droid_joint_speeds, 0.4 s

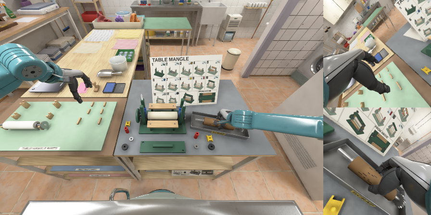R joints 74 58 -109 105 24 -53 93, 474 -323 27, 0 -1 -100, 97 -24 0, 36, tips 15 21 125, 21 72 126, 4 72 125. L joints 62 67 -53 113 57 -74 43, 498 332 242, -1 0 -100, -100 0 1, 80, tips 15 1 124, 21 -94 126, 4 -94 125. Torso joints 403. Base. Head 0 50. Camera 117 -1 595, 64 0 -77, 0 -100 0

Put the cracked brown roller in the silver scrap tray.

[-0.02, -0.01, 0.00, -0.02, -0.02, 0.01, 0.01, 0.59, -0.009, -0.083, 0.025, 0.002, 0.059, 0.016, 0.000, 0.031, 0.008, 0.00, 0.00, 0.00, 0.00, 0.00, 0.00, 0.00, 0.17, 0.000, 0.000, 0.000, 0.000, 0.000, 0.000, 0.000, 0.000, 0.000, 0.000, 0.000, 0.000, 0.000, 0.00, 0.00]
